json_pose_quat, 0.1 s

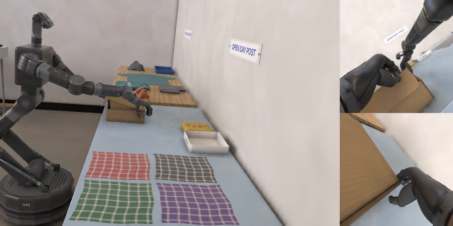R 746 -182 62, 18 10 -98, 84 49 21, 50, tips 15 15 125, 21 79 125, 4 79 125, -13 80 122, -28 82 109. L 476 -111 159, 71 -29 -64, -59 24 -77, 4, tips 15 -37 125, 21 -56 126, 4 -56 125, -13 -57 122, -28 -59 109. Base. Camera 666 -2190 674, 12 95 -28, 99 -10 10
{"right": {"position": [0.746, -0.182, 0.062], "rotation": [0.053, 0.495, 0.862, 0.091], "gripper": 0.050, "thumb": [0.015, 0.015, 0.125], "index": [0.021, 0.079, 0.125], "middle": [0.004, 0.079, 0.125], "ring": [-0.013, 0.080, 0.122], "little": [-0.028, 0.082, 0.109]}, "left": {"position": [0.476, -0.111, 0.159], "rotation": [0.237, -0.505, 0.752, -0.350], "gripper": 0.004, "thumb": [0.015, -0.037, 0.125], "index": [0.021, -0.056, 0.126], "middle": [0.004, -0.056, 0.125], "ring": [-0.013, -0.057, 0.122], "little": [-0.028, -0.059, 0.109]}, "base": [0.000, 0.000, 0.000]}

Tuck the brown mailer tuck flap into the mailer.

{"right": {"position": [0.745, -0.182, 0.062], "gripper": 0.049, "thumb": [0.015, 0.015, 0.124], "ring": [-0.013, 0.079, 0.122], "little": [-0.027, 0.082, 0.109]}, "left": {"position": [0.474, -0.111, 0.158], "rotation": [0.237, -0.507, 0.751, -0.351], "thumb": [0.015, -0.038, 0.125], "index": [0.021, -0.056, 0.125], "middle": [0.004, -0.057, 0.126], "ring": [-0.013, -0.058, 0.122], "little": [-0.027, -0.060, 0.109]}}
